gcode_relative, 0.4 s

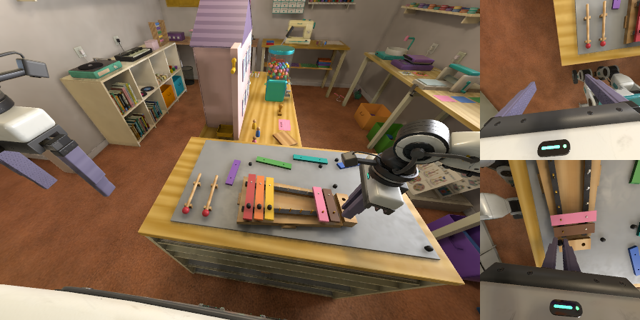R 400 -270 97, 0 -1 -100, 96 -27 0, 14. L 293 373 259, 0 0 -100, 0 -100 0, 128. Base. Head 8 47. Camera 149 11 534, 68 9 -73, 13 -99 0

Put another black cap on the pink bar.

T1 G91 G1 X8.5 Y46.6 Z-11.0 A0.0 B0.0 C0.0 S0.0
